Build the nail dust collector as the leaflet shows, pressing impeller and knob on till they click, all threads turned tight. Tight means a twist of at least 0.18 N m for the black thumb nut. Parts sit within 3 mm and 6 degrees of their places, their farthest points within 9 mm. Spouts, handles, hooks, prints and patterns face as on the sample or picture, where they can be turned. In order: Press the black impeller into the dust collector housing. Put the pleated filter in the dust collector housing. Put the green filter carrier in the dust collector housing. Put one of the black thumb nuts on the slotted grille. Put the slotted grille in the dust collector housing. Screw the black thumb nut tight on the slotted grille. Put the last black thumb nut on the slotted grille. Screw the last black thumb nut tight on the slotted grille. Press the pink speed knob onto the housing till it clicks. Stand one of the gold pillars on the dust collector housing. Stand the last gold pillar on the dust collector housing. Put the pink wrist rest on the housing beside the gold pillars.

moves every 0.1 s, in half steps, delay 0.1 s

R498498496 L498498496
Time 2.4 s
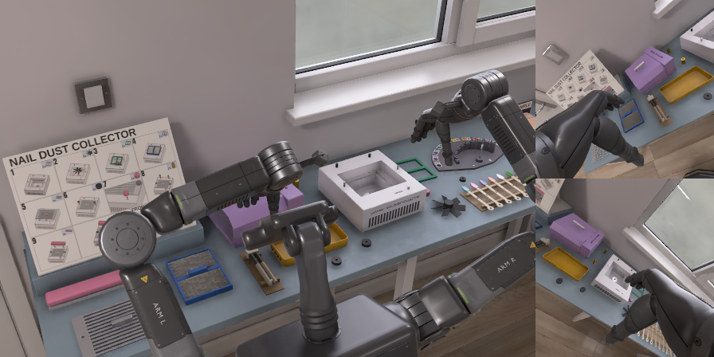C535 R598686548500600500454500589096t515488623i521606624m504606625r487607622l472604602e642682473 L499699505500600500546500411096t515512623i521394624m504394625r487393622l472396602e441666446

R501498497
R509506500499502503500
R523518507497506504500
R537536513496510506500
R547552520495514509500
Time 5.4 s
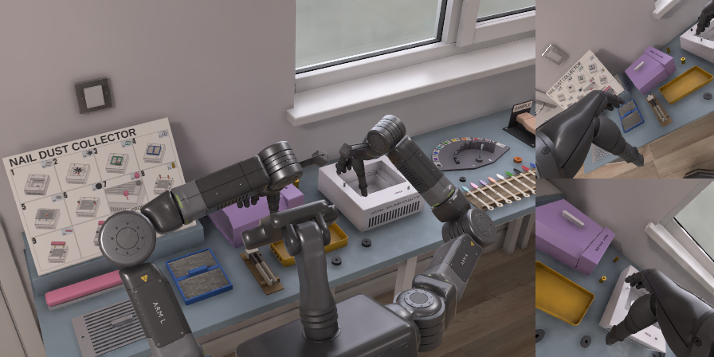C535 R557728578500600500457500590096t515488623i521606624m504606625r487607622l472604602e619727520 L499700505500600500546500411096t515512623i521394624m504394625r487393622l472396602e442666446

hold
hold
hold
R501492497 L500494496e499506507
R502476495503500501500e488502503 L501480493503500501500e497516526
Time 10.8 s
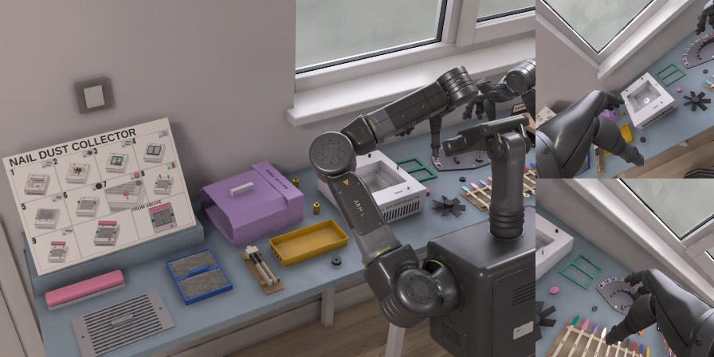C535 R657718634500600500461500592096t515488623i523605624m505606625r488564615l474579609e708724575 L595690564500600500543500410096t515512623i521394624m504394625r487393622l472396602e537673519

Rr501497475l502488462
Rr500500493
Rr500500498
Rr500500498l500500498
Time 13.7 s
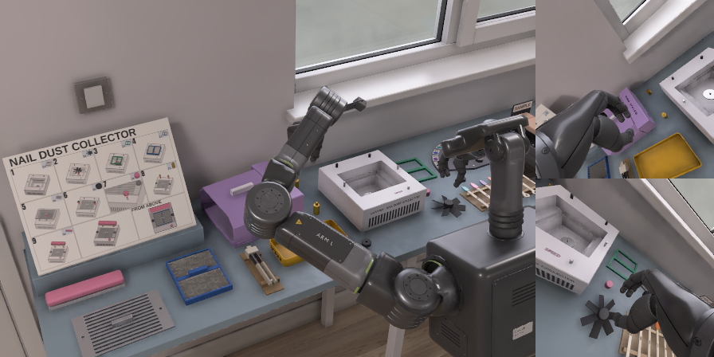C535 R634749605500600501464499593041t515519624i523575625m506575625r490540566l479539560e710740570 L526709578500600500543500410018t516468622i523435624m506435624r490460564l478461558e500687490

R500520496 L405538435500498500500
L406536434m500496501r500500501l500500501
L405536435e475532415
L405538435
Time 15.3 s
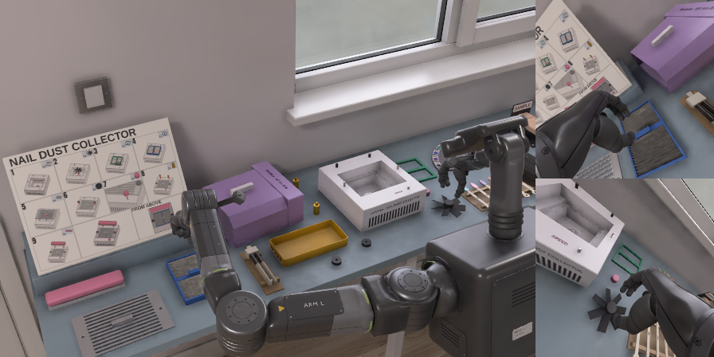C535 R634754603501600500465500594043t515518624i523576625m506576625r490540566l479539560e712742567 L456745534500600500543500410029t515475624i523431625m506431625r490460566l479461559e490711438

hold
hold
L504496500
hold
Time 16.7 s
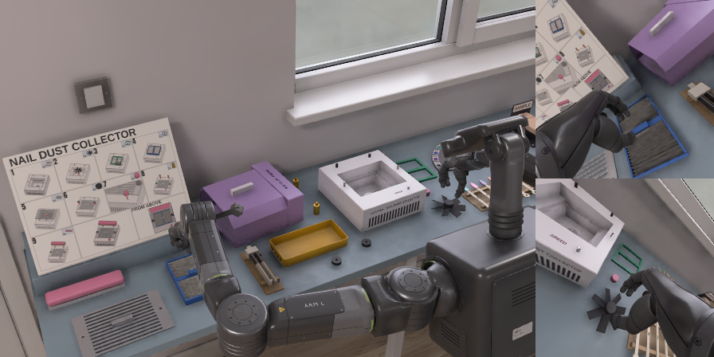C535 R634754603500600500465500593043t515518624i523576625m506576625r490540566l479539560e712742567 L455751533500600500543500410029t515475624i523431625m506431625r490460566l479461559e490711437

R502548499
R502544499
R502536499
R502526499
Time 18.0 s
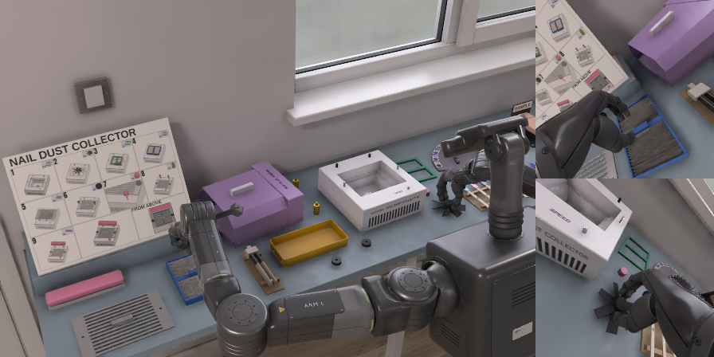C535 R634766603501600500465500594034t515522624i523571625m506573625r490540566l479539560e715746563 L455751533500600500543500410029t515475624i523431625m506431625r490460566l479461559e490711437

Rt500503500i500495500m500496500
Rt500503500i500495500m500496500
Rt500503500i500495500m500496500
Rt500503500i500495500m500496500
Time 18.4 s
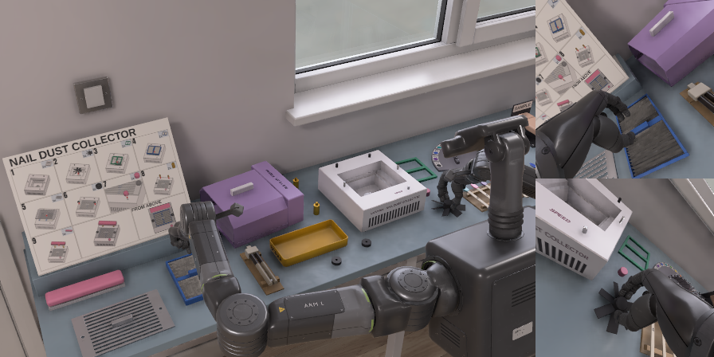C535 R634766603501600500465500594026t515525624i523566625m506568625r490540566l479539560e715746563 L455751533500600500543500410029t515475624i523431625m506431625r490460566l479461559e490711437

Rt500499500i500499500m500496500
Rm500496500
Rm500496500
Rm500496500
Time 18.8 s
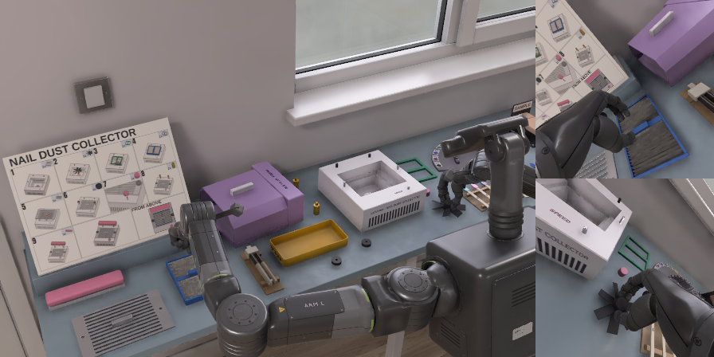C535 R634766603500600500465500594024t515524624i523564626m506563625r490540566l479539560e715746563 L455751533500600500543500410029t515475624i523431625m506431625r490460566l479461559e490711437

Rt500502500i500499500m500501500
Rt501512497i500494498m500497498r500500498l500500498
Rt501518495i499491497m500494497r500500497l501500497
Rt501515497i499493498
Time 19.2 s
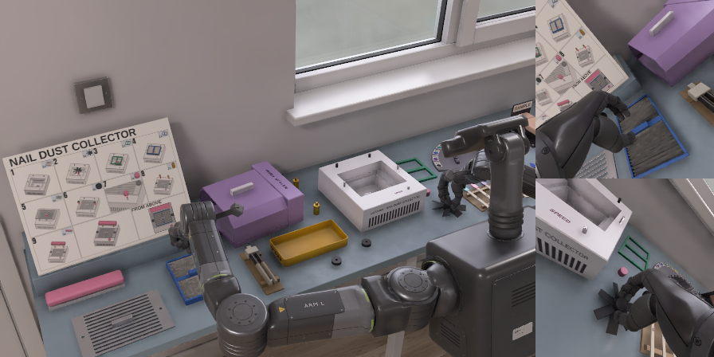C535 R634766603501600500465500594022t515525624i524563626m506562625r490540566l479539560e715746563 L455751533500600500543500410029t515475624i523431625m506431625r490460566l479461559e490711437

Rt501516496i499492497m500492497r500500497l501501497
Rt502518495i498490497m500491496r500500497
Rl500500498
Rt502519494i498490497m499490496r500500497l500500498
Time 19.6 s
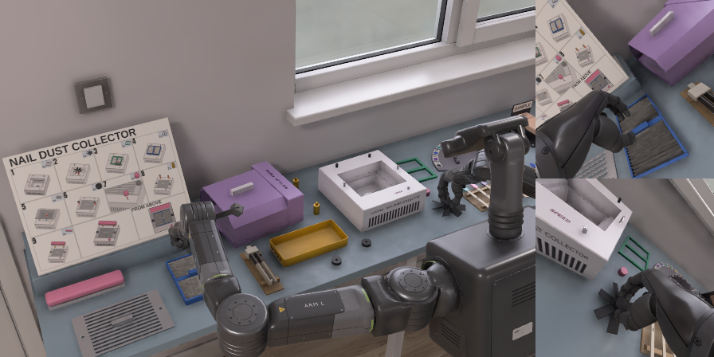C535 R634766603501600500465500594020t515527624i524562625m506562625r490540562l479540556e715746563 L455751533500600500543500410029t515475624i523431625m506431625r490460566l479461559e490711437

R502496499i499489497l500500498
R502480499
R502460499t501520494r500501497l500501498
R502438499
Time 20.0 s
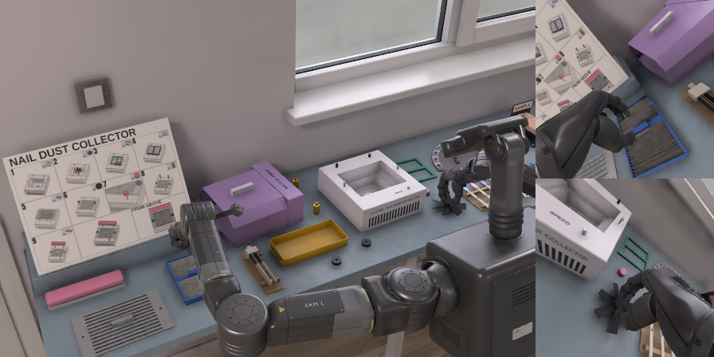C535 R634764604500600500465500594019t515527624i524562626m506561625r490540559l479540554e715745564 L455751533500600500543500410029t515475624i523431625m506431625r490460566l479461559e490711437

R500424500t501519495l500501498
R498406501500498500500
R495396507r500501499l500501499e470448539
R478402524500496500500e459438544
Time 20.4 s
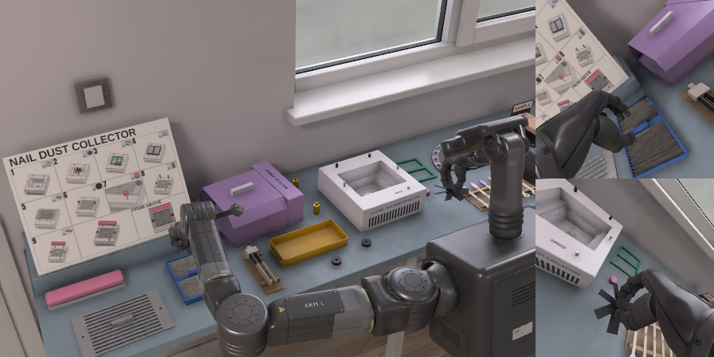C535 R634749604500600500464500593019t515527624i525562626m506561625r490541557l478541551e711741568 L455751533500600500543500410029t515475624i523431625m506431625r490460566l479461559e490711437

R458420547e442448545
R438454565500496500500m500490496r499502499
R428478577
R425496580501498502500t502521493i497489496
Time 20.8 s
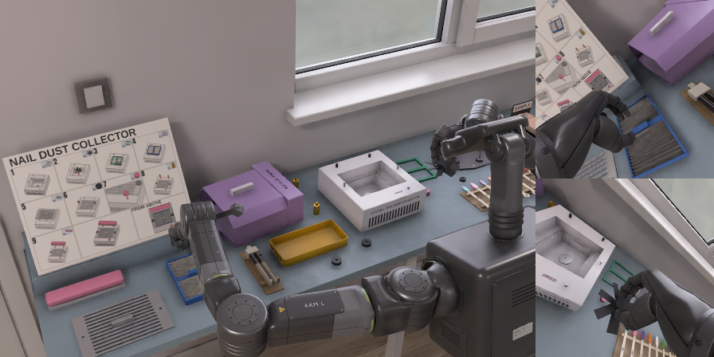C535 R625736613501600500462500592019t515527624i525562626m506561625r490543556l478542551e700732577 L455751533500600500543500410029t515475624i523431625m506431625r490460566l479461559e490711437

R424498578501498502500t502523492i497488495m500488494
R419500572t503526491i497486495m500487494
R413498559503496501500t503527490m499486493
R404500530503496501500
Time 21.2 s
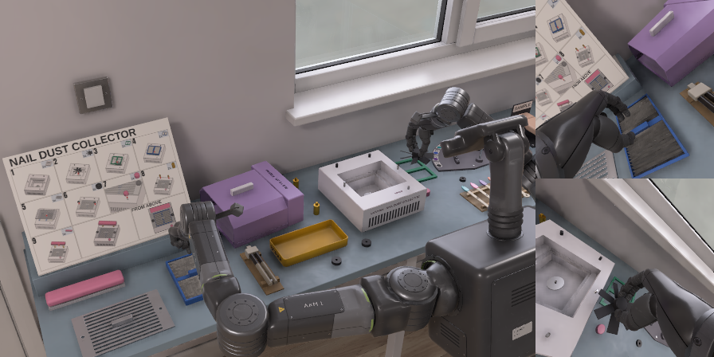C535 R609736628501600499461501592019t515527624i524562625m507561625r490543556l478542551e684729582 L455751533500600500543500410029t515475624i523431625m506431625r490460566l479461559e490711437

R399500497503496501500
R403500460
R412500436501498502500e437496497
R423502426501498502500
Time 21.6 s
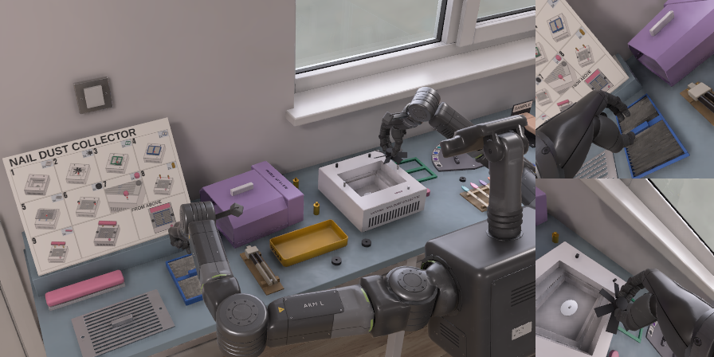C535 R590736627501600500458500591019t516528624i524562626m505561625r490543556l478542551e667727583 L455751533500600500543500410029t515475624i523431625m506431625r490460566l479461559e490711437

R433508430
R454522451500498500500
R475534472500498500500t501526491i498484494
R493528490
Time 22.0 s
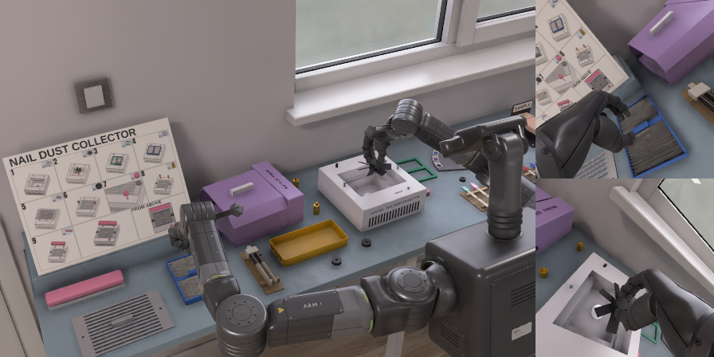C535 R578739615501600500457500590019t516528624i524562626m505561625r490543556l478542551e657727582 L455751533500600500543500410029t515475624i523431625m506431625r490460566l479461559e490711437

hold
hold
hold
hold
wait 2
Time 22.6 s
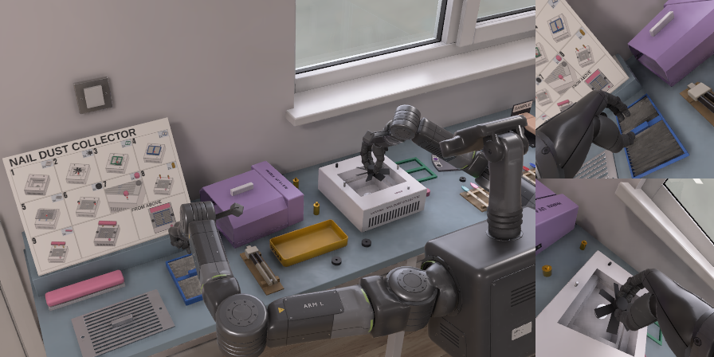C535 R577741615500600500457500590018t515528624i525561625m505561625r490543556l478542551e657730582 L455751533500600500543500410029t515475624i523431625m506431625r490460566l479461559e490711437

hold
R504514498501500506500
R505532497501500511500
R508548498501500511500
R506548499500500509500
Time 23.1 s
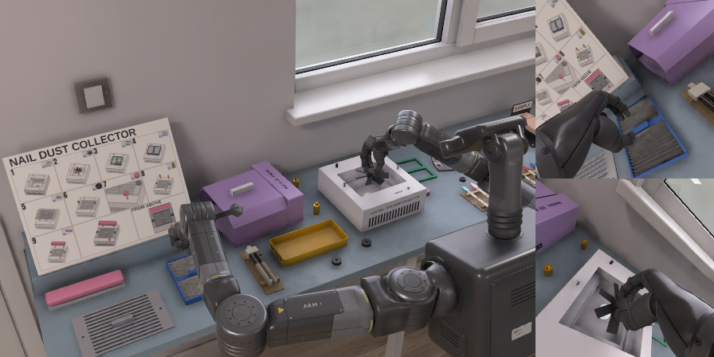C535 R577746614496600500457498590018t515528624i525561625m505561625r490543556l478542551e659733581 L455751533500600500543500410029t515475624i523431625m506431625r490460566l479461559e490711437

R504552498
R504550498
R504542498501500502500
R502528499
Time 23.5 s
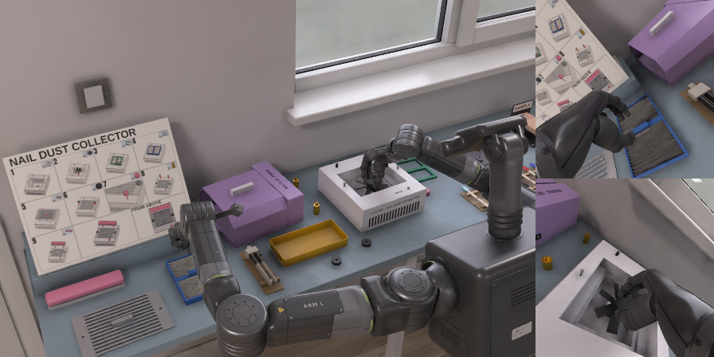C535 R577756614493600500457497590018t515528624i525561625m505561625r490543556l478542551e663740580 L455751533500600500543500410029t515475624i523431625m506431625r490460566l479461559e490711437

R502518499
R502512499
hold
hold
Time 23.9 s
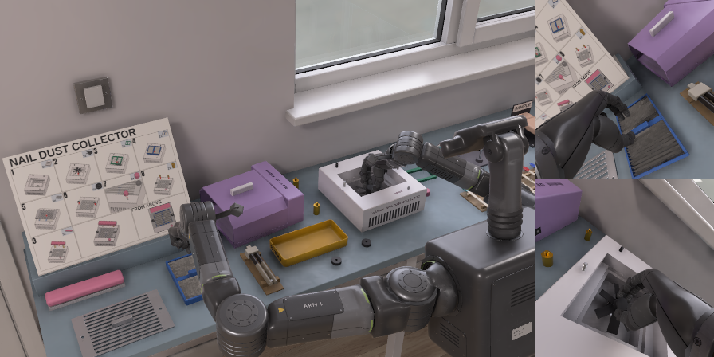C535 R577759614492600501457496590018t515528624i525560625m505561625r490543556l478542551e664743579 L455751533500600500543500410029t515475624i523431625m506431625r490460566l479461559e490711437

hold
hold
R502506499
R502514499
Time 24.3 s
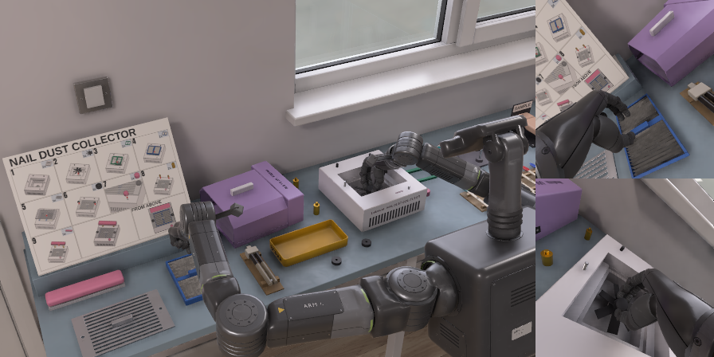C535 R577760614492600501457496590018t515528624i525560625m505561625r490543556l478542551e664743579 L455751533500600500543500410029t515475624i523431625m506431625r490460566l479461559e490711437

R502518499e504502498
R504518498i496488496m501485493
R506522499
R506528499t500526490i497491496m501484492
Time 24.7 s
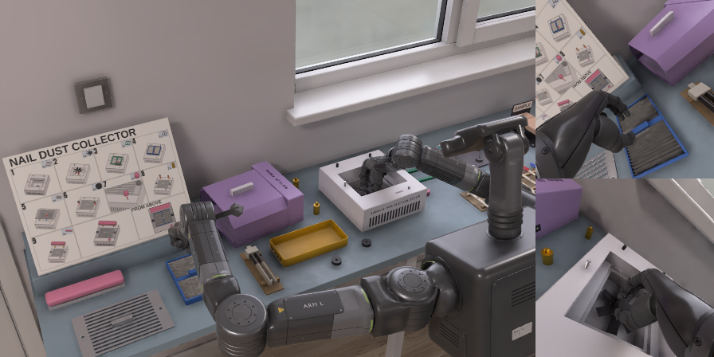C535 R577762614491600502457495590016t518528624i523557624m506562625r490543556l478542551e665743578 L455751533500600500543500410029t515475624i523431625m506431625r490460566l479461559e490711437

Rt498526490m500486494
Rt501527490i499491496m499487495
R509528500
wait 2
R509518500
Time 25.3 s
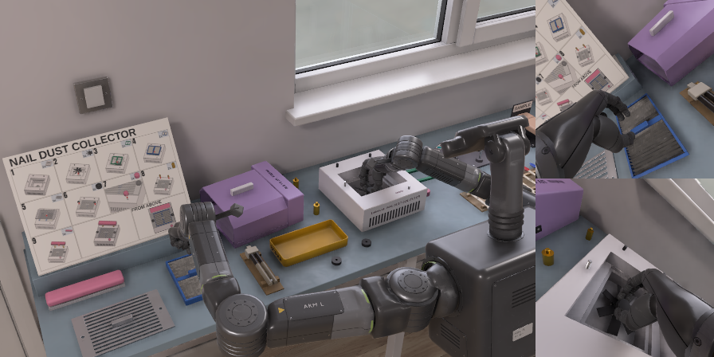C535 R576762614491600502456494590015t517529624i523557624m507562624r490543556l478542551e665744578 L455751533500600500543500410029t515475624i523431625m506431625r490460566l479461559e490711437

R509508500
R509498500
R509490500
hold
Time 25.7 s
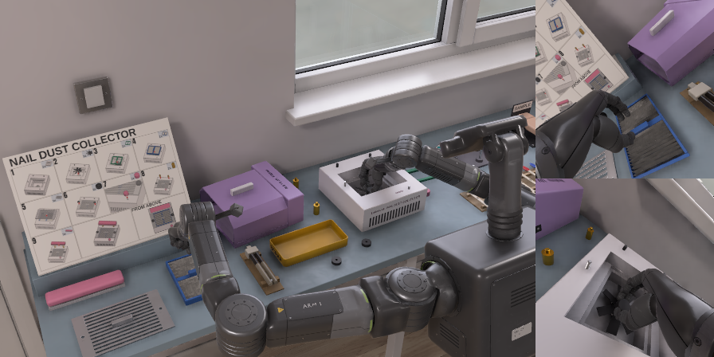C535 R577761614492600501456496590016t518529624i523557624m507562624r490543556l478542551e665743579 L455752533500600500543500410029t515475624i523431625m506431625r490460566l479461559e490711437

R508492498
Rt498525491m499485494
hold
hold
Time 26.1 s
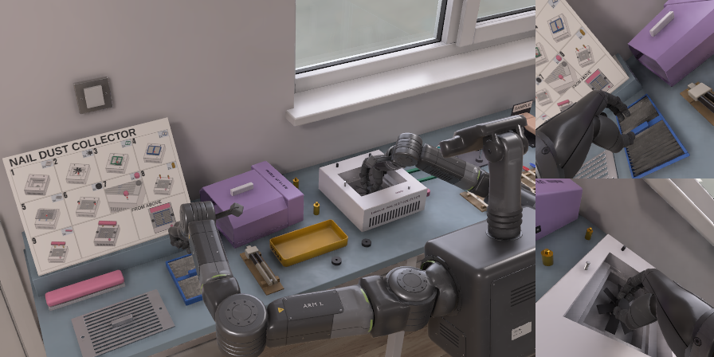C535 R577761614492600501457496590016t519530624i524558624m507563625r490543556l478542551e665743579 L455751533500600500543500410029t515475624i523431625m506431625r490460566l479461559e490711437

R506504499
R506510499
R506510499
hold
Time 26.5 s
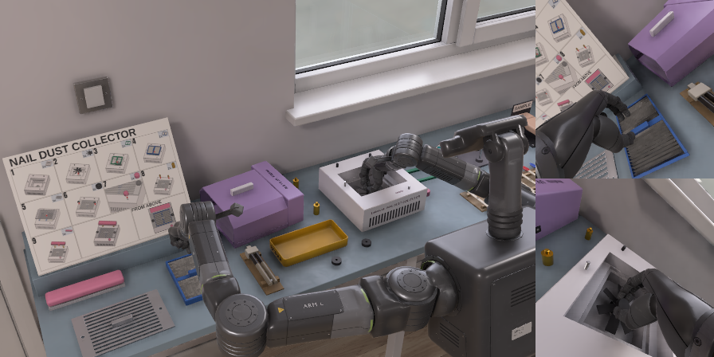C535 R577761614492600501457495590016t519530624i524558624m507563625r490543556l478542551e665743579 L455751533500600500543500410029t515475624i523431625m506431625r490460566l479461559e490711437

hold
Rt497524491i498489496
hold
R506510499
R506518499
